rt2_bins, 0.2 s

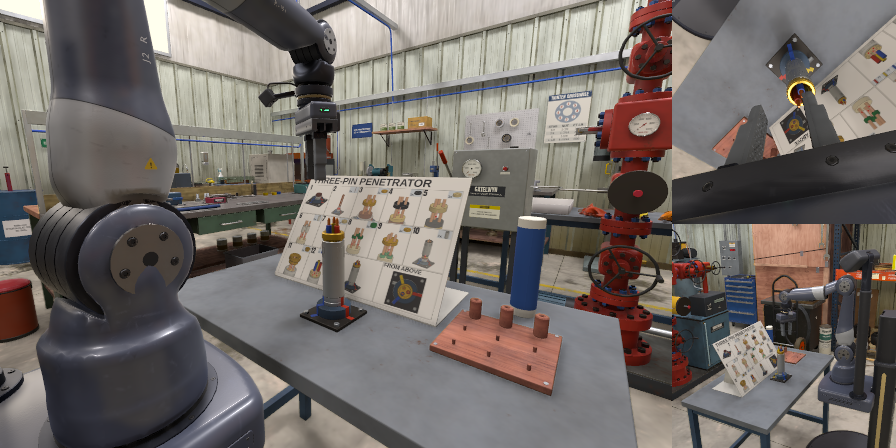R 405 43 307, 1 0 -100, 49 87 1, 37. Base. Camera -39 -364 319, 76 62 -18, 63 -78 -1

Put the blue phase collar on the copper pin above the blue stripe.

0 118 126 138 128 129 128 93 128 128 128
